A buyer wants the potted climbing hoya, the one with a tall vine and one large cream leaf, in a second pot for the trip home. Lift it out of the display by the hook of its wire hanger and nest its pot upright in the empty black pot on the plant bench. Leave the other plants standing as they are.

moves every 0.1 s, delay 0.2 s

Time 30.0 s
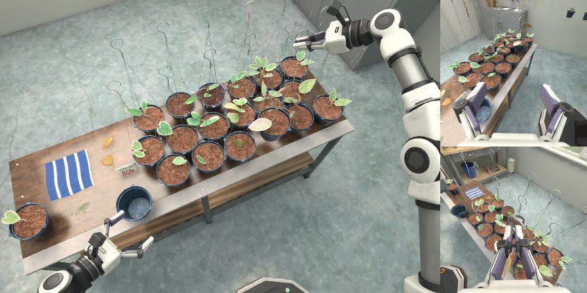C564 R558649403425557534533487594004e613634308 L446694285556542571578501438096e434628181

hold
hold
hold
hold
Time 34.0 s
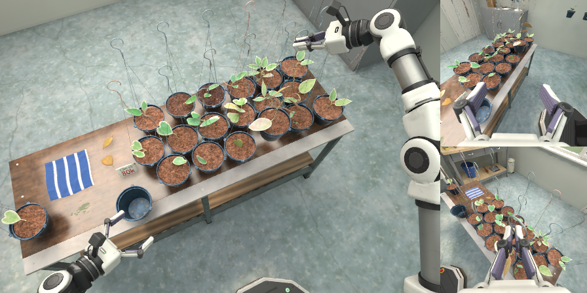C564 R558649403425556534533486594004e613634308 L446694285556542571578501438096e434628181

hold
hold
hold
hold
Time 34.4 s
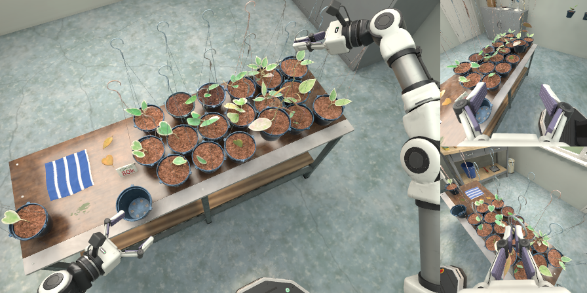C564 R558649403425556534533487594004e613634308 L446694285556542571578501438096e434628181

hold
hold
hold
R501505497
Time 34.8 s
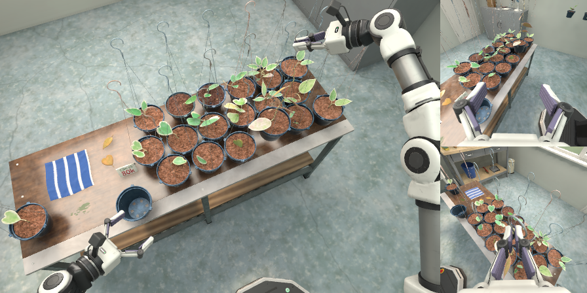C564 R558649403425556534533486594004e613634308 L446694285556542571578501438096e434628181

R501511497
R502520497
R503527497498500498500
R502531497
